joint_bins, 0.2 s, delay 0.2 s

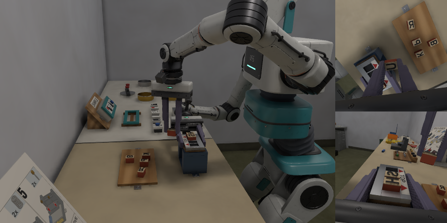R joints 14 13 -31 99 -88 66 -70, 364 107 89, -10 98 -16, 99 10 1, 70. L joints 123 29 -123 103 -63 70 134, 439 135 156, -1 0 -100, 96 -28 -1, 29. Torso joints 321. Base. Camera 456 997 505, 0 -95 -31, -100 0 0

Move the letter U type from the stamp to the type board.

128 128 128 128 128 128 128 100 112 124 135 100 124 136 55 28 128 128 128 128
